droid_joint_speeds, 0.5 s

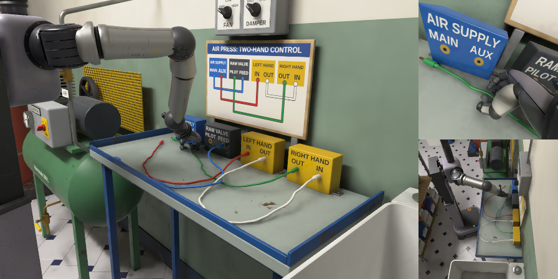R joints 99 45 27 99 -2 34 -6, 535 -213 -2, 26 42 -87, 84 -54 0, 8, tips 15 25 91, 15 54 92, 5 36 62, -8 34 56. Torso joints 811. Base. Camera -490 -865 386, 84 46 -27, 48 -88 1

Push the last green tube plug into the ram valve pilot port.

[0.00, 0.00, 0.00, 0.00, 0.00, 0.00, 0.00, 0.99, 0.001, 0.008, -0.001, 0.003, -0.015, 0.000, 0.000, 0.000, 0.000, 0.000, 0.000, 0.000, 0.000, 0.000, 0.000, 0.000]
